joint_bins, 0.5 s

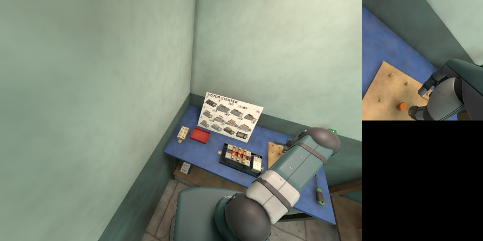R joints 48 72 74 -4 -14, 518 -504 83, -9 -13 -99, 80 -60 1, 13, tips 15 27 124, 15 67 125, 7 43 74. Torso joints 811. Base. Camera 16 179 956, 62 6 -78, 9 -100 0

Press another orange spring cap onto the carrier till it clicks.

129 139 118 126 128 36 128 128 128 128 128 128 128 128 128 128 128 128 128
